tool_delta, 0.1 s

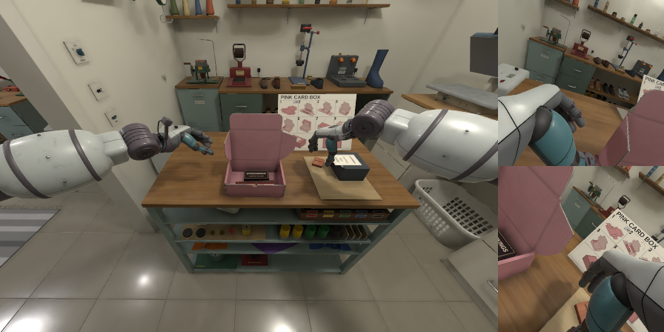R 304 420 572, 5 100 8, -35 -6 94, 78, tips 21 9 153, 30 107 155, 6 107 154. L -166 379 574, 76 62 19, 25 0 -97, 48, tips 21 -24 153, 30 -92 154, 6 -92 154. Base. Head 0 40. Camera 1363, 0 64 77, 100 0 0

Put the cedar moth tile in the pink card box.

R486513505501500519501t500500500i500500500m500500500 L500500500500500500501t500500500m500500500 B500500500
